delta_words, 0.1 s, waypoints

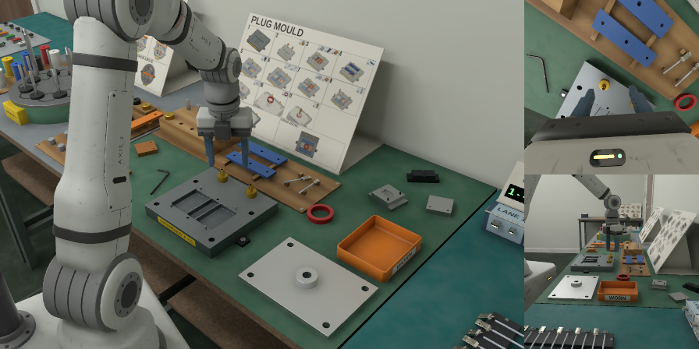R -100 646 1012, 0 100 0, 100 0 -9, 63. Camera 729, -2 56 83, 100 4 0

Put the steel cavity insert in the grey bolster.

R right 139 up 5 near 25 ccw 15
